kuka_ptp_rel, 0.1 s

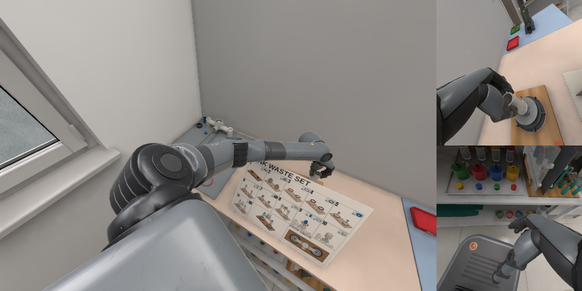R joints -15 13 -32 53 -149 16 -162, 190 -65 584, -37 37 -85, 90 -9 -43, 96, tips 17 -13 122, 29 106 123, 6 107 125, -18 107 121. L joints 51 26 -47 58 63 -47 -13, 721 101 959, 0 -3 -100, -75 66 -2, 26, tips 16 -25 124, 25 -68 125, 6 -68 125, -14 -43 56. Torso joints 813. Base. Head 54 46. Camera 97 65 1569, 41 56 -72, 81 -59 0

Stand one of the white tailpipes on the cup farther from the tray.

L: PTP_REL {A1 -0.06, A2 0.07, A3 0.00, A4 0.16, A5 -0.06, A6 -0.01, A7 0.09}
L: GRIP(28.5)
L: SET_thumb({thumb_x -0.2, thumb_y 1.7, thumb_z 0.3})
